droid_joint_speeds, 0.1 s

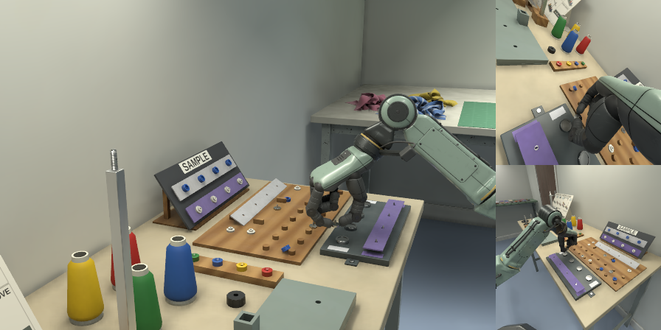R joints 1 10 117 17 -94 -24, 583 73 846, 1 0 -100, 87 49 1, 5, tips 22 37 129, 24 68 132, 8 53 80, -13 50 71. Torso joints 575. Camera 345 1061 1272, 38 -88 -28, -92 -39 -1

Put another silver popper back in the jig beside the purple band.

[0.00, -0.16, 0.04, 0.00, 0.12, -0.04, 1.00, 0.000, 0.000, 0.000, 0.000, 0.000, 0.000, 0.000, 0.000, 0.000, 0.000, 0.000, 0.000, 0.000]
